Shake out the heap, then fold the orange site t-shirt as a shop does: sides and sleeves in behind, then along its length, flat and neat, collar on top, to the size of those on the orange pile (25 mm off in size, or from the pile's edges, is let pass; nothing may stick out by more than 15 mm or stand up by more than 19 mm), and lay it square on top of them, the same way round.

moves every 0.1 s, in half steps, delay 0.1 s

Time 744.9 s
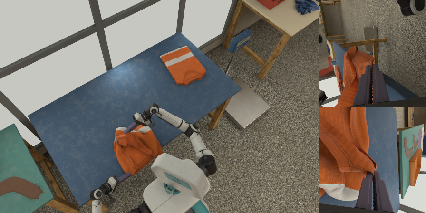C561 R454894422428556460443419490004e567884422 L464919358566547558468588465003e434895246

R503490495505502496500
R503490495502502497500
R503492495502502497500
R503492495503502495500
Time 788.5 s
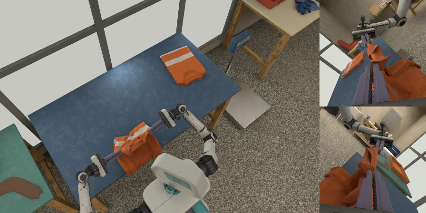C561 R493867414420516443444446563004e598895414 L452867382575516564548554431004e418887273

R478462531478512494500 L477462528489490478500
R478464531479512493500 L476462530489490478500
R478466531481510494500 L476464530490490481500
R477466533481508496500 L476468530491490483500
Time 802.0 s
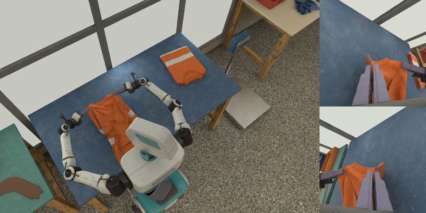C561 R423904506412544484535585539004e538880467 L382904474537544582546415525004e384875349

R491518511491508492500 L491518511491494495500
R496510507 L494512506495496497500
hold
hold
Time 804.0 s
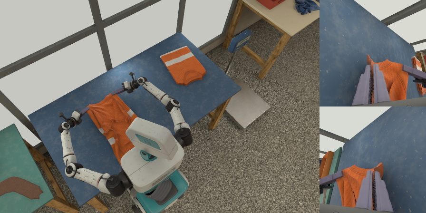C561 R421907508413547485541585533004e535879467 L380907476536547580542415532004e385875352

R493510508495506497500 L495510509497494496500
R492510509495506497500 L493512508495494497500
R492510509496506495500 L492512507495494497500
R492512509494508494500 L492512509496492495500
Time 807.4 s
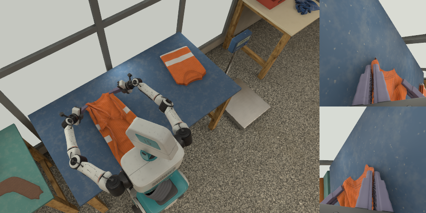C561 R414917517417556498556583504004e523875465 L373917485522556580518417553004e390873363

hold
R500500500
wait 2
R498502503500504500500 L496500503500496500500
R493502508501506498500 L493500508500494500500
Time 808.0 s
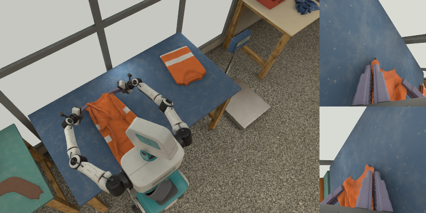C561 R414918517417556499556583504004e524875465 L373917485521556580517417553004e390873363

R491500511499506497500 L491500509500494500500
R491498511499506497500 L491500511497492501500
R492500509501508498500 L491502511497492501500
R492502509501508498500 L492502509499494502500
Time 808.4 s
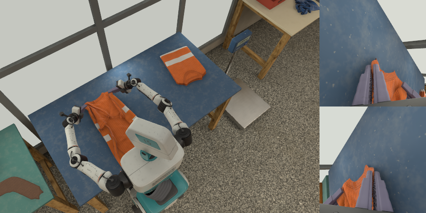C561 R412917519418557503557582501004e521874465 L371917488517557580515418555004e390872365

hold
L497500501500498500500
L500498500
hold
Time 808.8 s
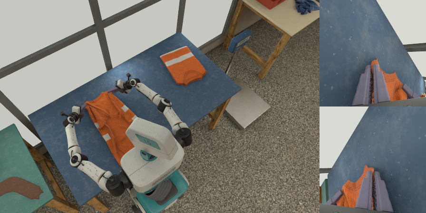C561 R412918520418557505558582500004e521874464 L371918488515557581514418555004e390871365

hold
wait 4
R501498503500500500512 L498498499500500500512
R501494503500500500522 L497496498500500500522
R502492501 L497494498
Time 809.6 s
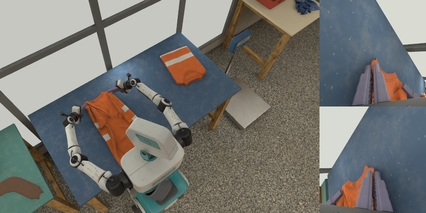C561 R412917520418557505557582500004e521873465 L370917488515557581514418555008e390871365

R503494502 L498494499
R503496502 L498496499
L498498499
L498498499
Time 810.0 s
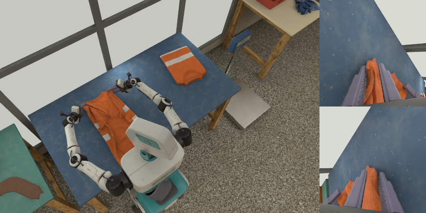C561 R412916520418557505558582500026e522873465 L370916488515557581514418555026e390871365

hold
hold
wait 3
R503500504 L499500497
R504500505 L497500496
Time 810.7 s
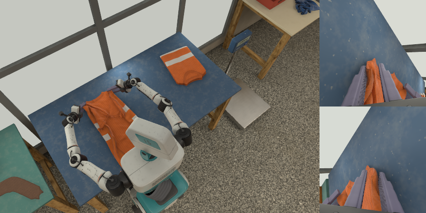C561 R413916521418557505558582500026e521873465 L370916487515557581514418555026e390871364

R507498504 L496502495
R507498504 L494500494
R509500505 L495500493
R507500504 L495500493
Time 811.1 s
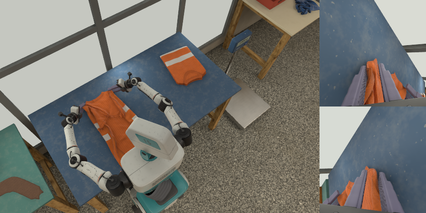C561 R414916522418557505558582500026e523873465 L369916486515557581514418555026e389871363

R509500505 L495500493500502500500
R509500505 L495498493
R511500504 L493500492
R511500504499498502500 L491500491
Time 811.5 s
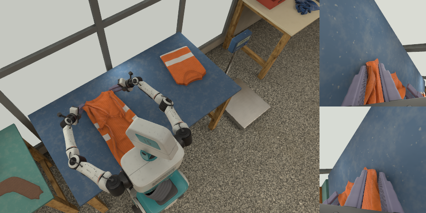C561 R416916523418557505557582500026e524873466 L367916484516557581515418555026e388871362

R512498507 L491500491
R513498505498500499500 L492500489
R517498507 L491498488
R518498508 L487496486497500501500
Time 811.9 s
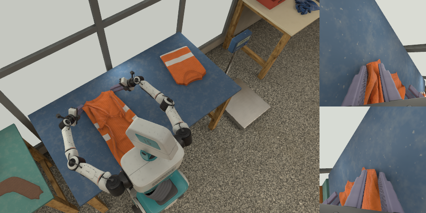C561 R419916524418557504557582500026e526873467 L366916482516557581515418555026e387871360

R520498509501498498500 L486498483497502501500
R523496508 L485496482
R523494508 L485496482
R521496507 L486494483
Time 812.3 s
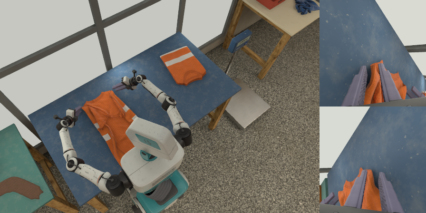C561 R424915526419558504558581501026e529873468 L362915478516558580515419556026e386870358

R518494505 L491494483498502499500
R514494503499498497500 L494494483
R511494501502494497500 L497492485498504503500
R507492499505492496500 L501494487497508505500
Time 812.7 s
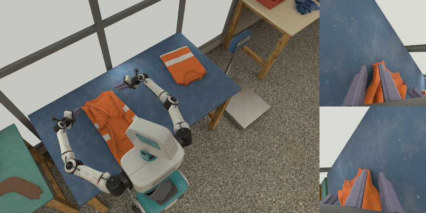C561 R427913527419559502559581503026e531872468 L361914475517559579517419557026e384869355

R505490496507488495500 L506492490495512509500
R503490495509484491503 L509488489496516511503
R505488491509482491500 L510486487495518513500
R506484490512482491504 L510484487493518512500
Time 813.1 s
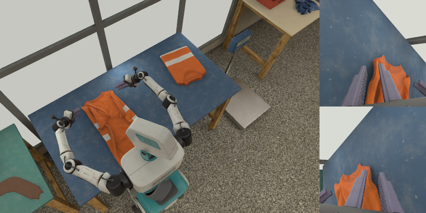C561 R428911525423563497562577514026e528868469 L362911472521563575530423557027e384867355

R507484488512482491500 L511482488493518512500
R506482485512482491500 L511480488495518513500
R509480484511482492500 L511480488494518515500
R512478484509480491500 L513478489492520514503
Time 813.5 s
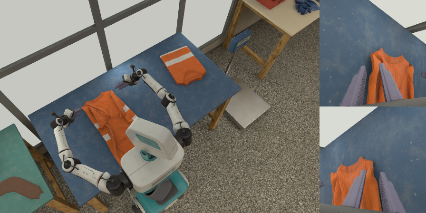C561 R430907522428569493564571530030e528864470 L364907469524569569545430555029e383862356

R512478484510480490500 L515478490493520512500
R508480482512482491504 L514480487495518513500
R509480480512482491500 L516480488495518513500
R512480479512482491505 L516478488493520512500
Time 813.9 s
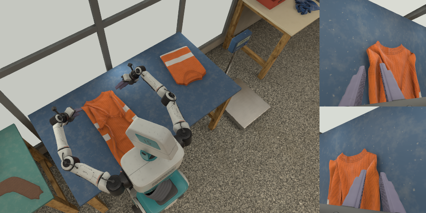C561 R432902518434575489564563545030e527860470 L368902467526574562560437550032e383858358

R511482481512482491500 L516482488493518512500
R511484481510480490506 L515484490495518513504
R511486481509480491500 L516488488495520513500
R511488481511480492500 L518490489493520512500
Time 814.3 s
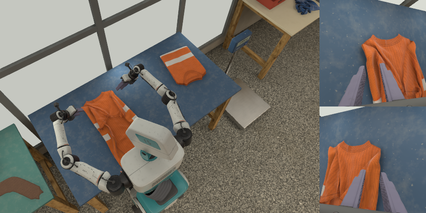C561 R435899514441580487560554559036e527857471 L371899464527579554572446543032e383854359

R510490483514476496500 L518494489497522514500
R508492482515472497500 L517494491500528516500
R508492482516470500500 L517494491503530515500
R507492479517470503500 L518494492506532515500
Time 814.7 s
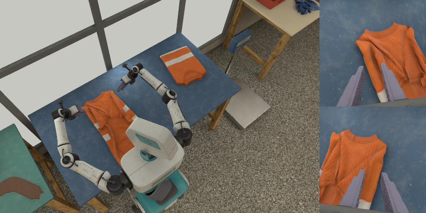C561 R436897510446583485547544576036e529855471 L375897462527583549585456528036e383852360

R507492479515470502500 L521496491506532515500
R506492478515468502500 L522496494504530514500
R506492478515468502500 L522496494503530515500
R506494478515470502500 L525496493503530515500
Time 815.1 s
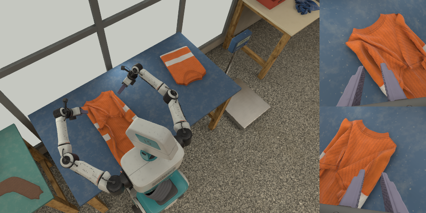C561 R438895505449584483527535590036e531855472 L380896460529585545594465505036e383852360

R506492478515472502500 L524496495504530514500
R504494477515472502500 L524496495504530514500
R504496477515472502500 L525496496504530514500
R504496477515472502500 L525496496504528514500
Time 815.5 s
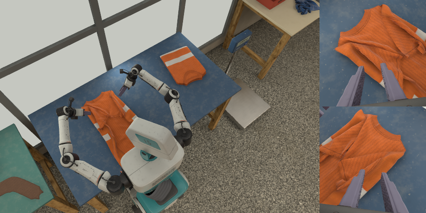C561 R439894500451586482506523597036e533855472 L385895459529586541595476482036e383851360

R504494477515472502500 L525498496504526514500
R503494479513472501500 L525498496505526512500
R503496479513474501500 L524498498505528512500
R502498476513474501500 L524498498503526511500
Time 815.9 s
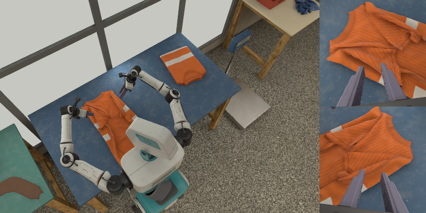C561 R439893495454587482485512598036e534855473 L390895458529588538591487462036e383851360

R504498477513476501500 L524498498502524513500
R501496478512476502500 L524498498502524513500
R500496479511476501500 L524498498503524511500
R502498480512478500500 L524500498504522509500
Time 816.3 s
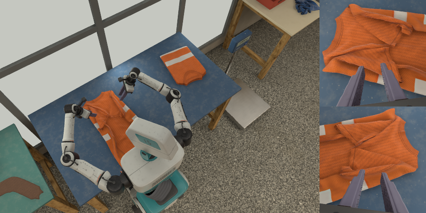C561 R440892491457588483467502594036e535855473 L396894458527590534583496445036e384850361

R501498478511478501500 L523500499504522509500
R503498479511480501500 L522500498503520511500
R503500483511480501500 L522498498501520510500
R503500483511482501500 L519500499502518508500
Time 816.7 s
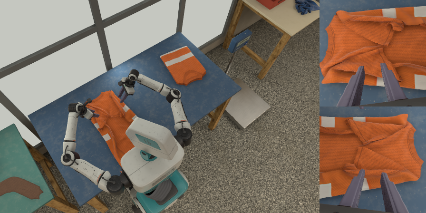C561 R440892486459590484453494588036e536855473 L401894457526591532574503432036e384849362

R501500482509484500500 L519500499502518508500
R500500484507484499500e497506498 L519500499502518508500
R500500484507484499500 L518500501502516508500
R502500485506486501500 L516500500502514505500
